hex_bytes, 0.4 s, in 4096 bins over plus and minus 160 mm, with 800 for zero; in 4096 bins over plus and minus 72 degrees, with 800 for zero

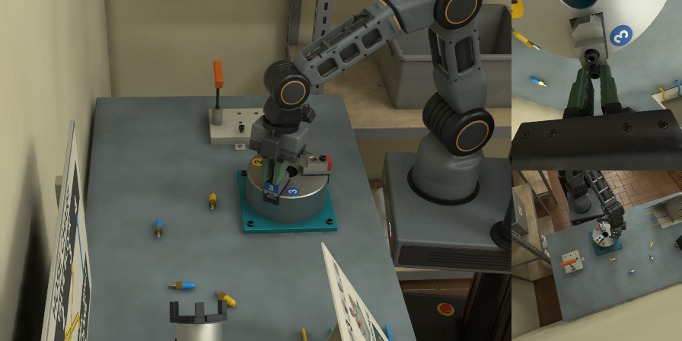R 82 1030 1274, -7 99 -16, 91 0 -42, 12. Base. Camera 1162, 3 63 78, 100 -5 0

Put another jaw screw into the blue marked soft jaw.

7F48018127FD87E800FFA800800800
